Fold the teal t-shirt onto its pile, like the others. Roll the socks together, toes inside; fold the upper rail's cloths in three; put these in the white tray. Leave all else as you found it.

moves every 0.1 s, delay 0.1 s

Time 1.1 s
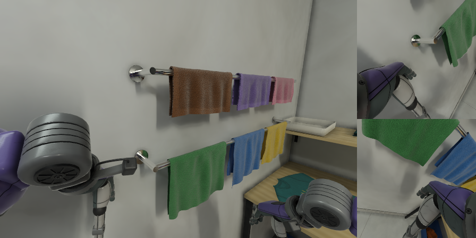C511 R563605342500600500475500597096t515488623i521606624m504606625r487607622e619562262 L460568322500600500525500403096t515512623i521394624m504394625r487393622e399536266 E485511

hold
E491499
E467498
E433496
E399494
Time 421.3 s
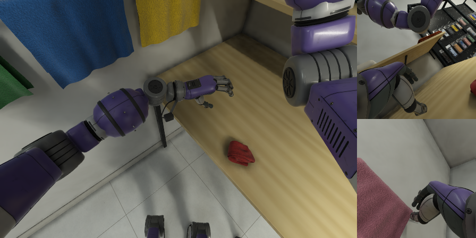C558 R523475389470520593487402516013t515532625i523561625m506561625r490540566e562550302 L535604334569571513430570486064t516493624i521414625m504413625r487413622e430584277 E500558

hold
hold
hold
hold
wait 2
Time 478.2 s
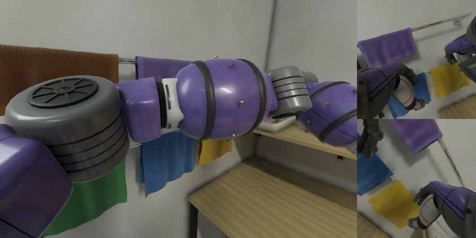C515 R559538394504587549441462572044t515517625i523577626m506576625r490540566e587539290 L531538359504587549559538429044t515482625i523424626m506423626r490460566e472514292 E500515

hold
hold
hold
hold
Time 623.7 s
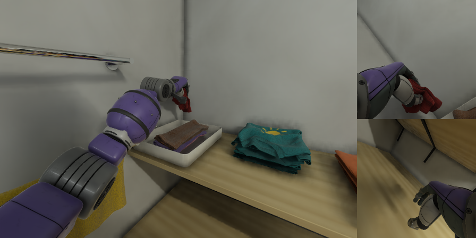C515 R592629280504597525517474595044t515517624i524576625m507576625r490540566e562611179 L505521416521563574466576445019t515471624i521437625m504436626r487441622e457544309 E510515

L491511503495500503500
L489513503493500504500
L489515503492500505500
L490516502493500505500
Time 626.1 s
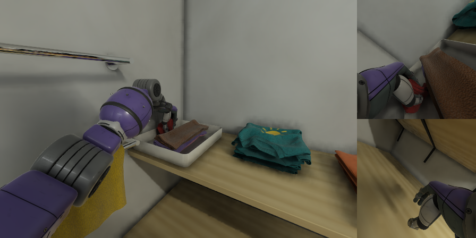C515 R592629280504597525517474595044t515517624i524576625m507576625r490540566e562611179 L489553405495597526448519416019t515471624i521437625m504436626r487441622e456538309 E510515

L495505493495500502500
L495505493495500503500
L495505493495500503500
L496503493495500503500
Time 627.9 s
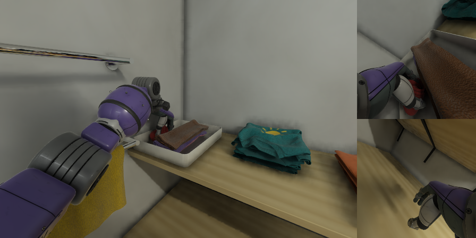C515 R592629280504597525517474595044t515517624i524576625m507576625r490540566e562611179 L484557398486598510448501415060t515491626i521415627m504416627r487421624e455537309 E510515

L501499503501500499500r500487498
L502499503502500499500r500493498
L502499502i500499500m500499500
L501500502501500499500
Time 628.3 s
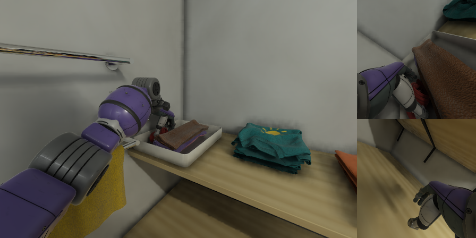C515 R592629280504597525517474595044t515517624i524576625m507576625r490540566e562611179 L485557399487598512448503415087t515504624i521402625m504402625r488403622e455538309 E510515

L501499502501500499500r500499500
L502499502502500499500
L502499502
L501500502501500499500
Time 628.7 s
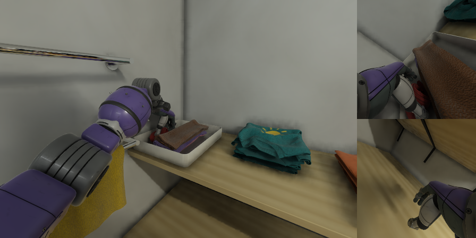C515 R592629280504597525517474595044t515517624i524576625m507576625r490540566e562611179 L486557399488598514448505415088t515504624i521402626m504402625r488401622e455538309 E510515

L501500502501500499500
L501500502502500499500
L502499503
L502499503501500499500
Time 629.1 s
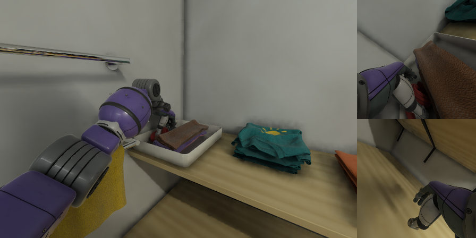C515 R592629280504597525517474595044t515517624i524576625m507576625r490540566e562611179 L486557400489598516448508415088t515504624i521402626m504402625r488401622e455539309 E510515

L502499502502500499500
L501500502
L501500502501500499500
L502499502501500499500
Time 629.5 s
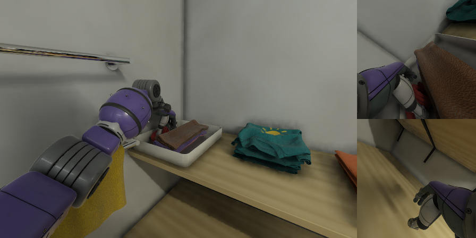C515 R592629280504597525517474595044t515517624i524576625m507576625r490540566e562611179 L487556402490598517448510415088t515504624i521402626m504402625r488401622e455539309 E510515

L502500502502500499500
L501500502
L501500502501500499500
hold
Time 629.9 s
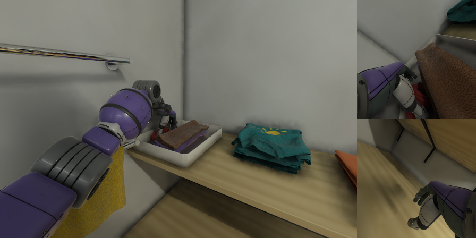C515 R592629280504597525517474595044t515517624i524576625m507576625r490540566e562611179 L487556402492598519448512415088t515504624i521402626m504402625r488401622e455540309 E510515

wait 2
L500498501501500500500
L500496501502500499500
L501494502503500498500
L501493502503500498500
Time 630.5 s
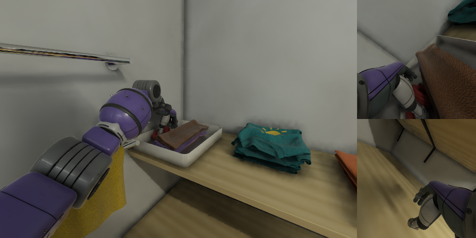C515 R592629280504597525517474595044t515517624i524576625m507576625r490540566e562611179 L488555403493597521448514416088t515504624i521402626m504402625r488401622e455540309 E510515

L502491502504500498500
L502491502504500498500
L502492503504500497500
L502491504505500497500
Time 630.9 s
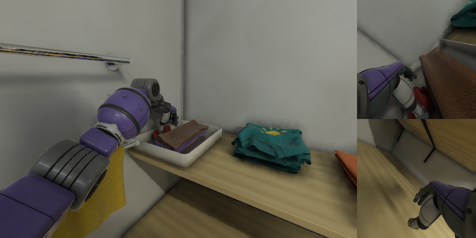C515 R592629280504597525517474595044t515517624i524576625m507576625r490540566e562611179 L489552404495596526449520417088t515504624i521402626m504402625r488401622e454541309 E510515

L502491504505500497500
L502492504505500497500
L503492504505500497500
L503493504505500497500
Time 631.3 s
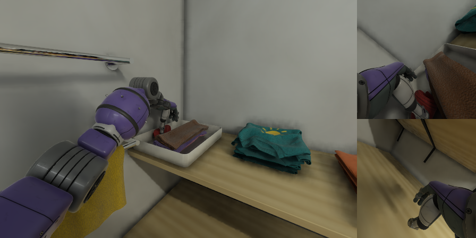C515 R592629280504597525517474595044t515517624i524576625m507576625r490540566e562611179 L490548406500594533450528418088t515504624i521402626m504402625r488401622e453542309 E510515

L503492505505500497500
L503492505505500497500
L504492505504500497500
L504493505504500497500
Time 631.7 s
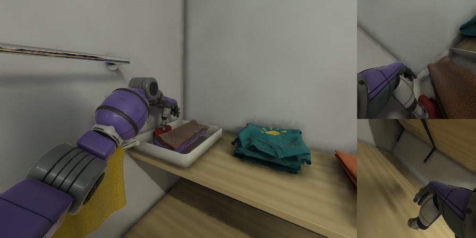C515 R592629280504597525517474595044t515517624i524576625m507576625r490540566e562611179 L491545408504592540451536421088t515504624i521402626m504402625r488401622e453543309 E510515

L504492504504500498500
L503492504505500498500
L504489504506500496500
L504488504507500495500
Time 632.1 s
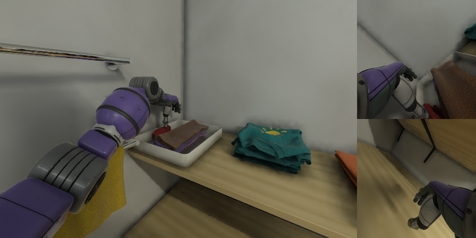C515 R592629280504597525517474595044t515517624i524576625m507576625r490540566e562611179 L493541410507589545453543423088t515504624i521402626m504402625r488401622e453542309 E510515

L505486504508500495500
L504485504508500495500
L505485503508500495500
L506485503508500495500
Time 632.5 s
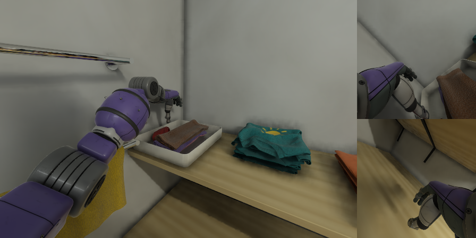C515 R592629280504597525517474595044t515517624i524576625m507576625r490540566e562611179 L495535412513583554456554428088t515504624i521402626m504402625r488401622e453544309 E510515

L507484502508500495500
L509481501509500495500
L511481501509500495500
L512481500509501495500e501500500
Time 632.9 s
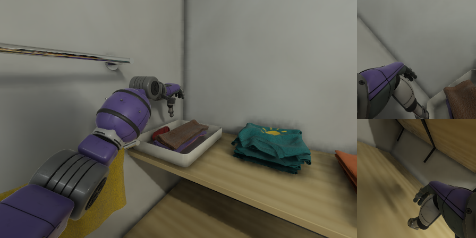C515 R592629280504597525517474595044t515517624i524576625m507576625r490540566e562611179 L498528413519575564460565435088t515504624i521402626m504402625r488401622e453546309 E510515

L509485500507501496500
L506489500505500497500
hold
hold
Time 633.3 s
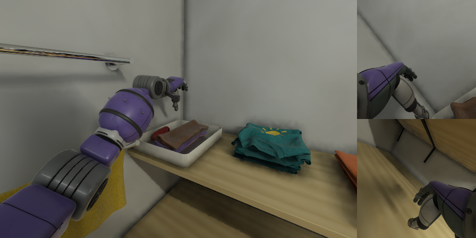C515 R592629280504597525517474595044t515517624i524576625m507576625r490540566e562611179 L502521414523567571464574443088t515504624i521402626m504402625r488401622e454546309 E510515

L500500500
hold
Lt500497500i500502500m500503500r500503500
L499501499499499501500t500495500i500504500m500505500r500505500
L498503497497497502500i500504500m500505500r500505500
L496506496495495503500t500496500i500504500m500505500r500505500
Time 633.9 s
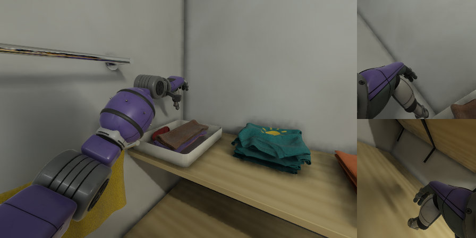C515 R592629280504597525517474595044t515517624i524576625m507576625r490540566e562611179 L502521413522567571464573442080t515501624i521405626m504406625r488405622e454546309 E510515

L496508495494494504500t500495500i500504500m500505500r500505500
L496509494494493505500i500504500m500505500r500505500
L496508493494493505500t500496500i500504500m500505500r500505500
L496508494494493505500t500496500i500504500m500505500r500505500
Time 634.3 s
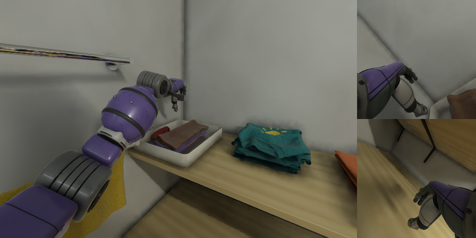C515 R592629280504597525517474595044t515517624i524576625m507576625r490540566e562611179 L500525411512574567466566433070t515496624i521410626m504412625r488411622e454546309 E510515

L496508494494494504500t500496500i500504500m500505500r500505500
L496508494493494504500t500496500i500504500m500505500r500505500
L495508494493494505500t500496500i500504500m500505500r500505500
L495507494494494505500t500496500i500504500m500505500r500505500
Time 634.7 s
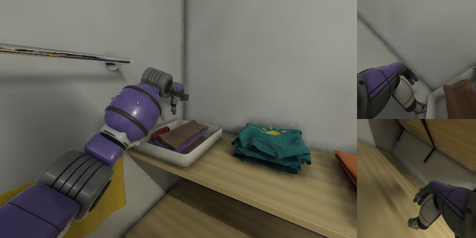C515 R592629280504597525517474595044t515517624i524576625m507576625r490540566e562611179 L498528408501580560469557424060t515491624i521415626m504418625r488417622e455546309 E510515

L495507493494494504500t500496500i500504500m500505500r500505500
L494506493493495504500t500496500i500505500m500505500r500505500
L494506494493496504500t500496500i500505500m500505500r500505500
L494506495492496504500t500496500i500505500m500505500r500505500
